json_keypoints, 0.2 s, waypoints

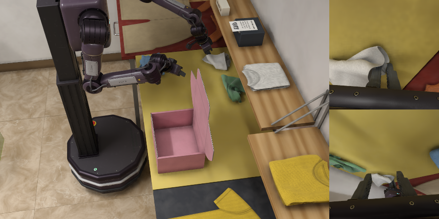R 448 -132 139, 54 35 -77, -69 70 -17, 51. L 683 114 16, 38 1 -92, -13 99 -4, 10. Base. Camera 153 -1455 1397, 11 65 -75, 98 -17 -1
{"right": {"points": [383.3, -173.7, 230.6, 472.5, -156.5, 144.6, 423.5, -106.8, 132.8]}, "left": {"points": [637.2, 112.2, 126.6, 680.9, 128.7, 15.0, 684.8, 98.5, 16.3]}, "base": [0.0, 0.0, 0.000]}

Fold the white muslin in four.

{"right": {"points": [383.9, -173.3, 230.4, 473.1, -156.3, 144.3, 424.2, -106.5, 132.6]}, "left": {"points": [638.6, 106.5, 123.8, 682.1, 120.1, 12.1, 685.4, 94.9, 13.2]}, "base": [-0.1, -0.9, 0.000]}
